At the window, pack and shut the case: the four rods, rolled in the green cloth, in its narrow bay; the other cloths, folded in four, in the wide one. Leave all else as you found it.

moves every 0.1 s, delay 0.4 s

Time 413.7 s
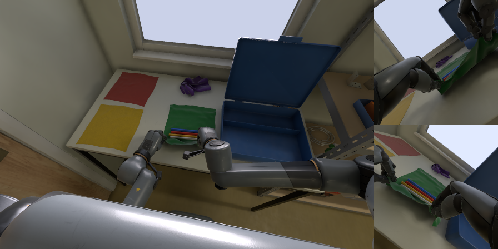C557 R516653324490599511504489599000t515542623i524549624m506550626r487547621e605587270 L476660335524581554477559422000t517459625i524446626m506450625r487453621e439615207 E510556

R501498505499500500500 L500495501496501500500
R501498505 L500495501496501501500
R501498506499499500500 L499496501496500501500
R502499506 L500495502496500501500
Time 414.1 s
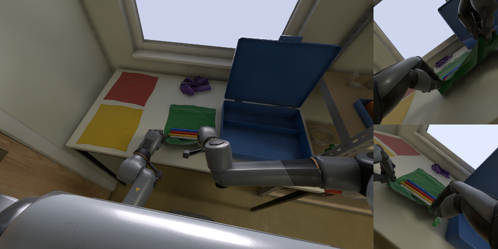C557 R516652324490599511504490599000t515542623i524549624m506550626r487547621e605586271 L476659335523582553477557421000t517458625i524446626m506450625r487453621e439614207 E510556

R502499506499500500500 L500495502496501501500
R501498506 L500495501496501501500
R500498506499500500500 L500496501496500500500
R500499506499500500500 L500497501496500500500
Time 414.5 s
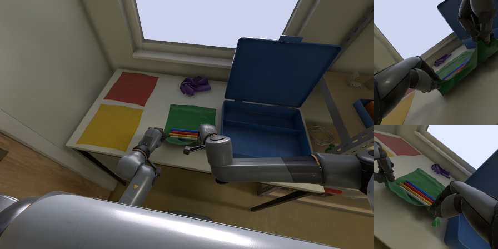C557 R517651327490599509504491600000t515542623i524549624m506550626r487547621e605585272 L476657335523585548476552418000t517458625i524446626m506450625r487453621e437615209 E510556

R501499505499500500500 L500496502496501501500
R501499505498500500500 L500496502496501501500
R501499506 L500497502495501501500
R501499506498500500500 L500498503496500501500
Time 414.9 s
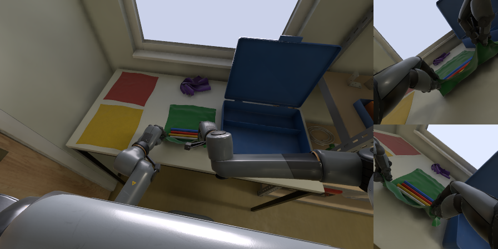C557 R517651329490599508504493600000t515542623i524549624m506550626r487547621e605584272 L476655336523588542475547416000t517458625i524446626m506450625r487453621e434615211 E510556

R501499506 L500497504496500500500
R501499506499500500500 L500497503496501500500
R501498506499500500500 L500498504496501501500
R500499506498500500500 L500499505496500501500
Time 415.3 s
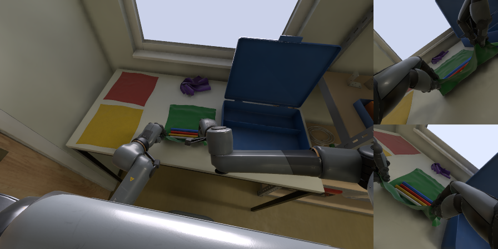C557 R518651332490599506504495600000t515542623i524549624m506550626r487547621e605583273 L476654336522591536473541413000t517458625i524446626m506450625r487453621e431616214 E510556

R501499506498500500500 L501498505496500500500
R501499505498500500500 L501497505496501500500
R501499505e499495504 L501498506496501501500
R500500506499500500500 L501499506496501501500
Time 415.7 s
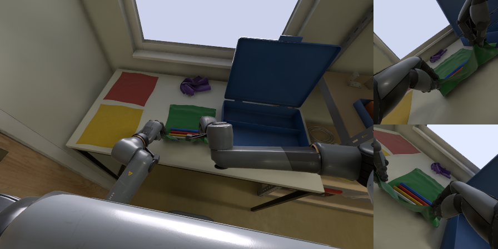C557 R518650334490599504504497600000t515542623i524549624m506550626r487547621e604582275 L476653338521593531472536411000t517458625i524446626m506450626r487453621e429617218 E510556

R500500506498500500500 L501499506495500500500
R501500506 L500499506496500500500
R501500506499500500500 L501498506496501501500
R501501505499500501500 L501499505496501501500
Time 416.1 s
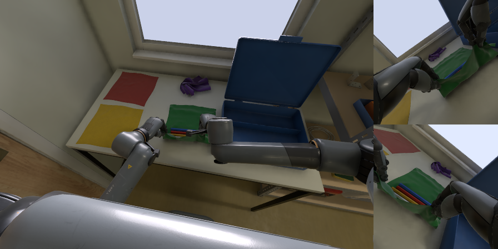C557 R518650336490599501504499600000t515542623i524549624m506550626r487547621e604580276 L476652340521595525471530409000t517458625i524446626m506450626r487453621e427619223 E510556

R501502505499500501500 L501499506496500501500
R501502506499500500500 L501500506496500502500
R501502506499500500500 L501500506496500502500
R501502505499500500500 L501501506496500501500
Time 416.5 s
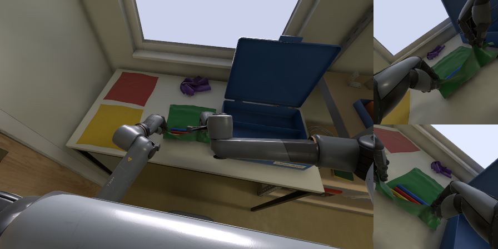C557 R519650339490599499504502600000t515542623i524549624m506550626r487547621e603579277 L477652342520596518470524408000t517458625i524446626m506450626r487453621e426620228 E510556

R501502505499500500500 L500502506496500501500
R500503505498500500500 L501501506496500501500
R500503504 L501501506496500501500
R501503504499500500500 L501502506496500502500
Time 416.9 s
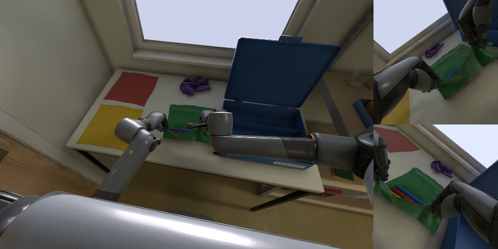C557 R519651341489599497503503600000t515542623i524549624m506550626r487547621e602579278 L477652344518598513469518407000t517458625i524446626m506450626r487453621e426621234 E510556

R501503504 L501503505496500502500
R501503504499500500500 L501502505497500501500
R501503504498500500500 L500502505497500501500
R500504504 L501503505496500501500
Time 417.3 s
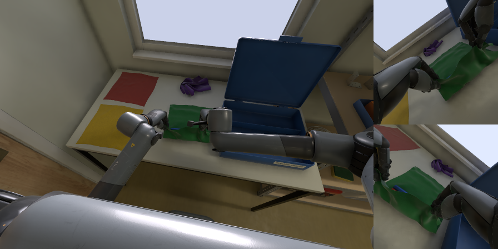C557 R519652343489599495503505600000t515542623i524549624m506550626r487547621e601579279 L477653347517598507469512406000t517458624i524446626m506450626r487453621e427621240 E510556

R500504504499500500500 L501504505496500501500
R501504504499500500500 L501503506496500501500
R501503504499500500500 L501503505496500502500
R500504504498500500500 L501503505497500501500
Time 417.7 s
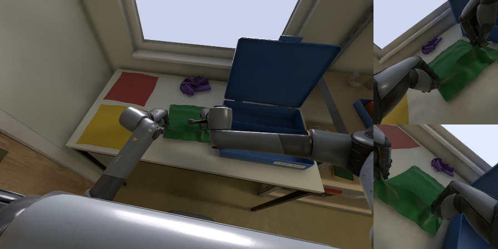C557 R520654345489599493503507600000t515542623i524549624m506550626r487547621e600579280 L477654349515599502469506405000t517457624i524446626m506450626r487453621e427622244 E510556

R500504504 L501503504497500501500
R500504503499500500500 L500504504496500501500t504471487
R500504503499500500500 L501504504496500501500
R501505503499500500500e497497504 L501504504497500501500
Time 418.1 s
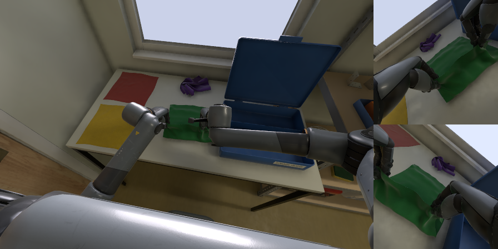C557 R520656347489599491503509600000t515542623i524549624m506550626r487547621e599580280 L478656351513599495469500405000t517457624i524446626m506450626r487453621e428622250 E510556

R501504503499500500500e497497504 L501504504497500501500
R500504502498500500500 L500504504497500502500
R500505502 L500504504497500501500
R500504503499500500500 L500504503497500501500
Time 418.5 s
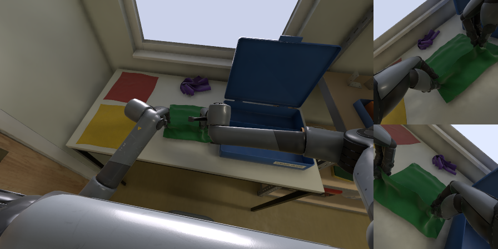C557 R520658348489599489503511599000t515542623i524549624m506550626r487547621e598580281 L478657353511599490469494405000t517457624i524446626m506450626r487453621e429622254 E510556

R500503502499500500500 L500504502497500501500
R500502501
hold
hold
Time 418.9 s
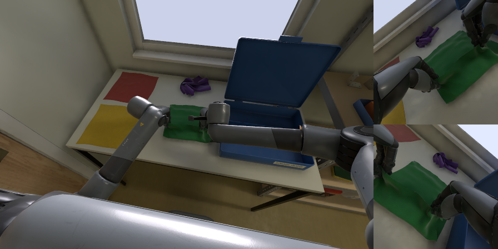C557 R520660349489599487503513599000t515542623i524549624m506550626r487547621e597580283 L478659354510598485469489406000t517457624i524446626m506450626r487453621e430621257 E510556

hold
L500500501
hold
R501500501499500500500 L500500502
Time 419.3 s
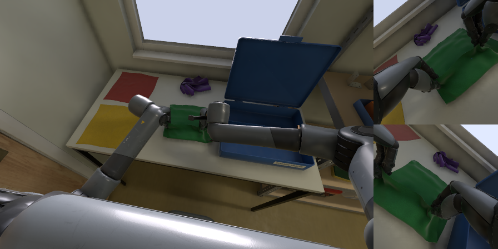C557 R520661350489598486503514599000t515542623i524549624m506550626r487547621e596580283 L478660355509598483469486406000t517457624i524446626m506450626r487453621e430621259 E510556

R501501502 L500500502499500500500
R501501503499500500500 L500500503
R501501503499501500500 L500501503499500501500
R501501504499501500500 L501502503498500501500
R501502504499500500500 L501502503
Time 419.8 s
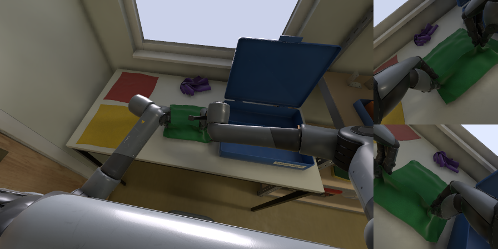C557 R520661350489598486503515599000t515542623i524549624m506550626r487547621e596580283 L478660355509598483469486406000t517457624i524446626m506450626r487453621e430621259 E510556

R501502503499500500500 L500502504
R501502503499500500500 L500502504
R501502503 L500502503499499500500
R501502503 L501502503
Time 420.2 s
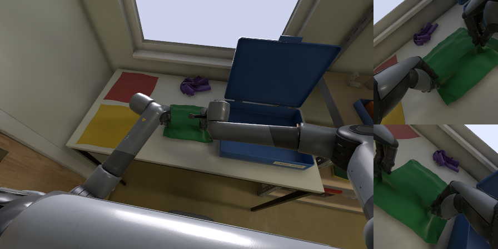C557 R521661351489598484504516599000t515542623i524549624m506550626r487547621e595580284 L478661356508598481469484406000t517457624i524446626m506450626r487453621e431621262 E510556

R501503502 L501503503
R501503502 L501503502
R501503502 L500503502
R501503502 L500502502
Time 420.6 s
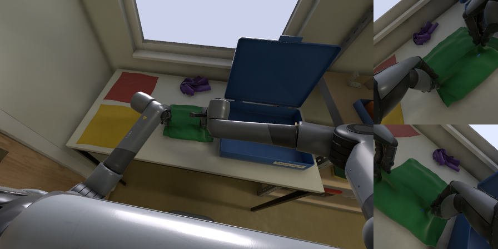C557 R521662353489598483504518598000t515542623i524549624m506550626r487547621e594580284 L479662358508598480469483406000t517457624i524446626m506450626r487453621e432621263 E510556

R501503501 L500502502
R500502501 L500502501
L500502500
R500501500 L500501500
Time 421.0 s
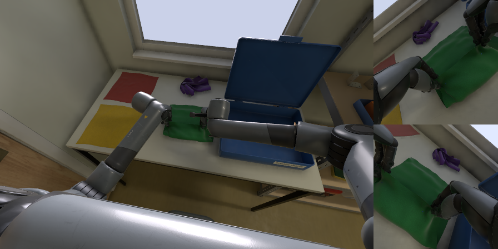C557 R521664354489598483504517598000t515542623i524549624m506550626r487547621e593580284 L479663359508598479470483406000t517457624i524446626m506450626r487453621e432620264 E510556

hold
hold
R500500500
Rt505525489i499484493r500501500 Lr500499500
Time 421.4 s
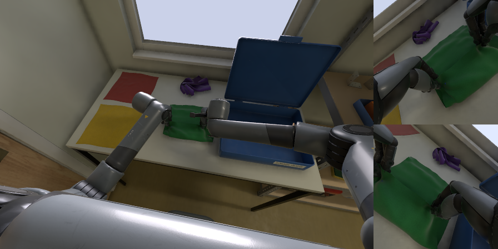C557 R522665354489598483504518598000t515542623i524549624m506550626r487547621e593581284 L479664360508598480470483406000t517457624i524446626m506450626r487453621e432620265 E510556

R500500501501500500500t504514494i500494497m500498497r499507501 L501501501501501500500t502483493i499510496m500501497r499493501
R501501502503500500500t502492500i501513502m500514499r498517502 L502501503503501499500t501507498i501492499m500486499r498482501
R501501503504500500500t502480501i502525501m500526501r498527502 L502501504504501499500t500522500i502482500m500474501r498474500
R501501503504500500500t502475501i502526501m500521500r498520500 L501501503504500499500t500525500i502479499m500478500r498478500
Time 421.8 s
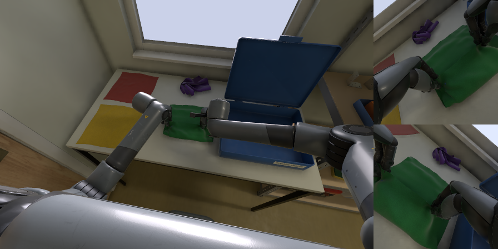C557 R522665354489598483504517598000t515542623i524549624m506550626r487547621e593581284 L479664360508598480470483406000t517457624i524446626m506450626r487453621e432620265 E510556

R501501504503500500500t501479500i502520498m500514499r499510498 L501501503503500499500t500522500m500486499r499489499
R501501504503500500500i501509498r500505498 L501500504503500499500t500510500i501493499r500495499
R501500504504500500500t500494499i500503499 L501500505504500499500t500503500
R501500503504500500500 L501500504504500499500
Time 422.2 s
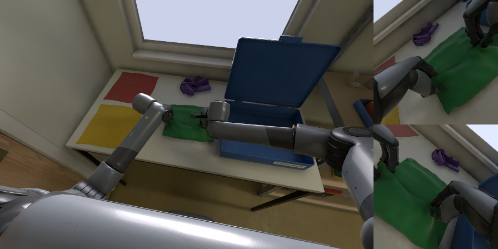C557 R522665355489599487504513599017t516531624i525562627m506568626r486568623e593582284 L480664361509598483468487406018t517468624i525435626m506432626r486433622e432620264 E510556

R501500503503500500500t500501500 L502500504503500499500
R501500504503500500500t500502500 L501500504503500499500
R501500504504501500500t500503500 L501500505504499500500
R501500504504501499500 L501500505504499500500
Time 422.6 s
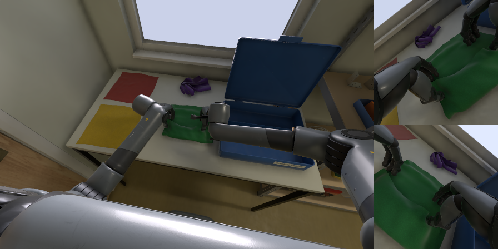C557 R522665357489599492504508600044t517515623i526576625m506576624r485575621e593583283 L480665363510599489468492405042t517483624i526424625m506424624r485424621e432621263 E510556

R501499504504501499500 L501499505504500500500
R501499505503500500500 L501499505504500500500
R501500505503500500500 L501499505503499501500
R501500504503501500500 L501499504503499501500
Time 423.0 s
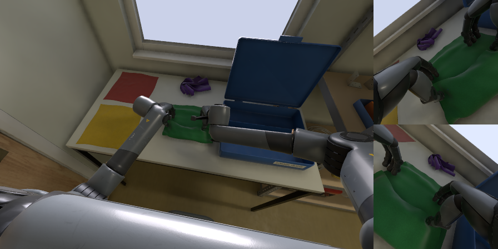C557 R523665359489599497504504600042t517517623i526576625m506576624r485576621e593584282 L480665365511599493469497405042t517482624i526424625m506424624r485424621e433621263 E510556

R500500502502501500500
L500500501
hold
hold
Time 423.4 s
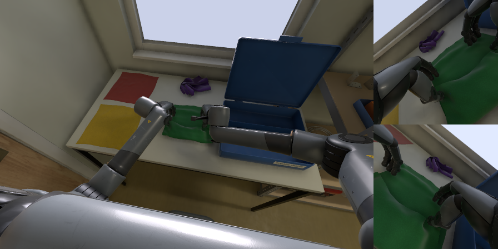C557 R523665362490599502505498600041t517518623i526576625m506576624r485576621e593586282 L481664368511599499470502405042t517482624i526424625m506424624r485424621e433621263 E510556

R502499506499501499500e496494507 L501499506499499501500
R504499512497502498500 L502499512499498503500
R504498514497501498500 L502498515499498503500
R505497513 L502498514
R505494512 L502496513
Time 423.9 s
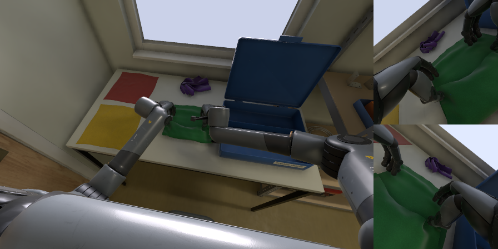C557 R523665362490599504506497600041t517518623i526576625m506576624r485576621e593586281 L481664368510599500470503405042t517482624i526424625m506424624r485424621e434621263 E510556

R506493511 L502494512
R507493509 L502493512
R507492509 L501492512
R506492508 L501492510
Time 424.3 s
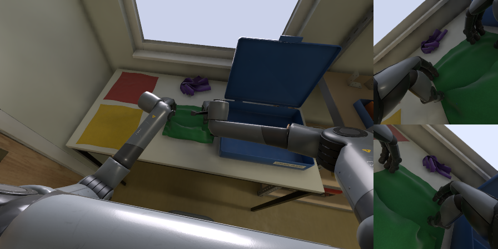C557 R525664367492600500507500600041t517518623i526576625m506576624r485576621e590583285 L482664374507600499472501404042t517482624i526424625m506424624r485424621e436620269 E510556

R505493506 L501492508
R505494503 L501493506
R503495502 L500496504
hold
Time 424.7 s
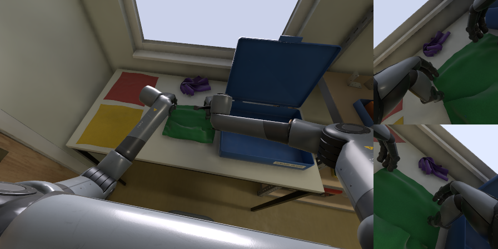C557 R528661372492600500507500600041t517518623i526576625m506576624r485576621e590581286 L483661379507600499472501404042t517482624i526424625m506424624r485424621e438618274 E510556

L500499500
R500500500
hold
R501500500 L500500500
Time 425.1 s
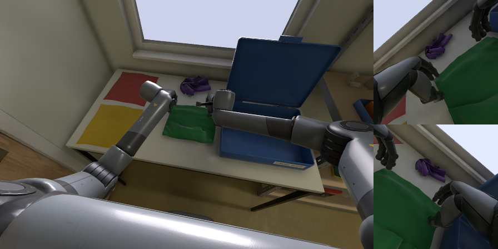C557 R530659374492600500507500600041t517518623i526576625m506576624r485576621e591580286 L483658382507600499472501404042t517482624i526424625m506424624r485424621e438617277 E510556

R501501500500501499500 L500501501500499501500
R501503501 L501503501
R501505501500502499500 L502505502500499501500
R502507502501502498500 L501506503501498501500
R503508502501502498500 L502507504501497502500
R503509502500503498500 L502509504501497502500
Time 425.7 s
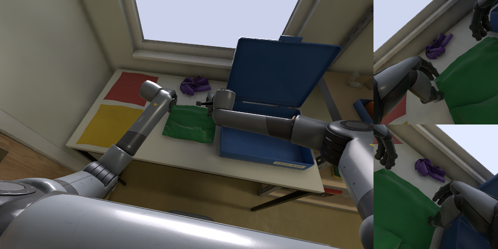C557 R530659374493600501507500600041t517518623i526576625m506576624r485576621e591580286 L483658382507600499472501404042t517482624i526424625m506424624r485424621e438617277 E510556

R503509503500503497500 L502507504501498502500
R502508503500502498500 L501507503501498502500
R502505502501502499500 L501505502
R502503501501501499500 L501503502500499501500
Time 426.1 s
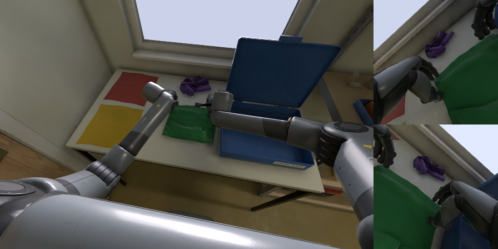C557 R531662375495600501510499599041t517518623i526576625m506576624r485576621e589582287 L483661384505600500475501403042t517482624i526424625m506424624r485424621e440617278 E510556

L501501501500499501500
R500501500
hold
hold
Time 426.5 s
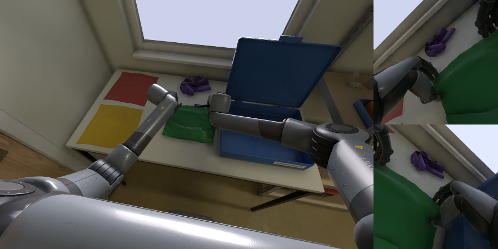C557 R532665376498600502514498599041t517518623i526576625m506576624r485576621e586583287 L484664385502600501478501402042t517482624i526424625m506424624r485424621e442617278 E510556

hold
R500501500 L500501500
R500502500 L500503500
R500503500 L500503500
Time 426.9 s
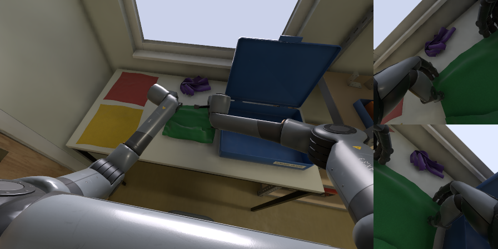C557 R533666376499600502514498599041t517518623i526576625m506576624r485576621e586584287 L484664385502600501479501402042t517482624i526424625m506424624r485424621e443617279 E510556

R500503500 L500503500
R500503500 L500503499
R500502499 L500502499
R500501499 L500501500
L500501500
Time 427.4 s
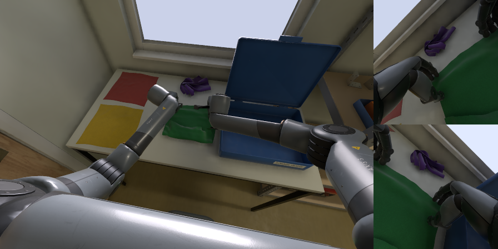C557 R532666376499600502514498599041t517518623i526576625m506576624r485576621e585584287 L484665385502600501479501402042t517482624i526424625m506424624r485424621e443617279 E510556

hold
hold
R500501500 L500502500t500500499
R500503500
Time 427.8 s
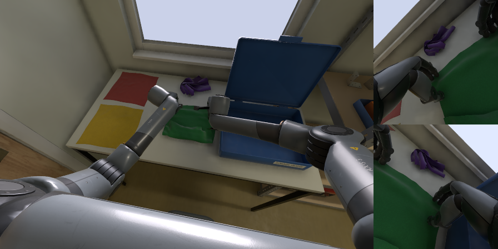C557 R532667376499600502514498599041t517518623i526576625m506576624r485576621e585585287 L484666385502600501479501402042t517482624i526424625m506424624r485424621e443617279 E510556

R500504500 L500503500
R500504500 Li500501500
Rt500500501 L500503500
L500504500t500498500i500502500r500505500
Rt501500501 Lt501494500i500504500m500501500
R501505500 Lt501491500i500505500m500502500
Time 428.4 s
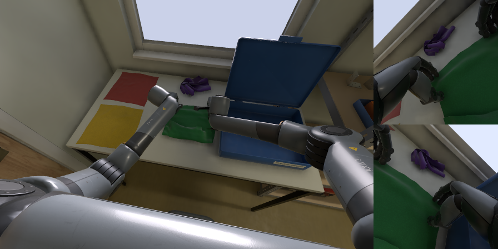C557 R532668376499600502514498599041t517518623i526576625m506576624r485576621e585585287 L484666386502600501479501402042t517482623i526424625m506424624r485424621e443617279 E510556

Lr500502500
Lt500496500m500502500r500503500
Li500502500m500503500r500504500
Rt500503500i500497500m500497500r500497500 Lt500496499i500503499m500503500
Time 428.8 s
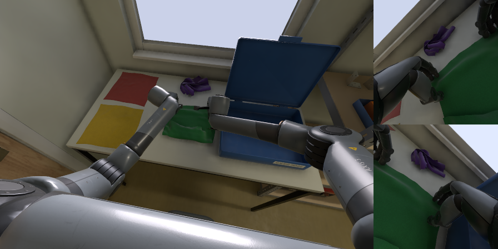C557 R532668376499600502514498599041t516518624i526576625m506576624r485576621e584585287 L484666386502600501479502402038t517480623i526426625m506424624r485428621e443617280 E510556

R500505500t500505500i500496500m500496500r500496500 L499504500t501488497i499508498m500505499r500503500
R500505499i500496500m500496500r500496500 L499504499t502479494i499513497m500507498
R500504498t501505500i500496500m500496500r500496500 L499504499t502479493i499512497m500507498r500502500
Rt501505500i500496500m500496500r500496500 L500503499t501485495i499509498m500506499r500503500
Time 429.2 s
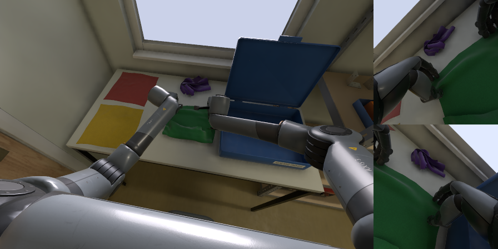C556 R532668376498600502514498599041t517518624i526576625m506576624r485576621e584585287 L484666386502600501479501402031t517475623i526429625m506427624r486432621e443617280 E510556

R501504499t501505500i500496500m500496500r500496500 L500503499t501491498i500506499m500505500r500504500
R501504498t501505500i500496500m500496500r500496500 L500503499i499506498m500504500r500504500
R500504498t500506500i500496500m500496500r500496500 L499504498t501492498i499508498m500504500r500504500
R500505499t500505500i500496500m500496500r500496500 L499505498t501491497i499510498m500504500r500504500
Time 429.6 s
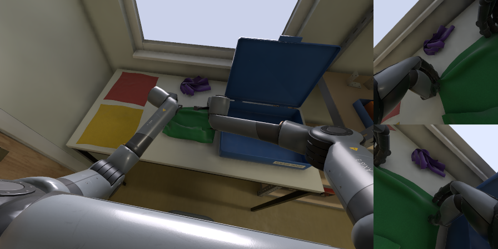C557 R532667376499600502514498599033t516521624i526571624m506571624r485571621e585585287 L484667385502600501479501402002t518457618i525441622m506435622r486434621e443617279 E510556

R500505499t501505500i500496500m500496500r500496500 L499505498t501491496i499511497m500504499
R501504499t501506499i500496500m500496500r500496500 L499505498t501490496m500505499r500503500
R501504499t501506499i500496500m500496500r500496500 L499505498t501488495i499512496r500503500
R501504499t501506500i500495500m500495500r500496500 L499506498
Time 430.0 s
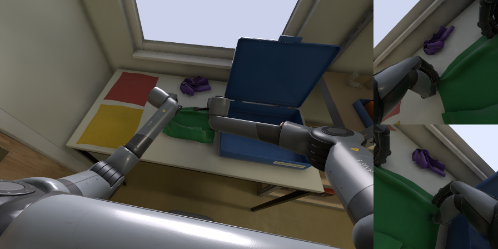C557 R532668375498600502514498599024t516526624i525566625m506566624r486566621e585585287 L484667384502600502479502402000t518455619i525440623m506439622r486439621e443617278 E510556

R500504499i500495500m500495500r500496500 L499506497t502488495m500504499r500502500
R500504499t500504500i500495500m500495500r500496500 L498505497i499513496
Rt500505500i500495500m500495500r500496500 Lt502488495m500504499r500501500
Rt500505500i500495500m500495500r500496500 Lt502487495m500504499r500501500
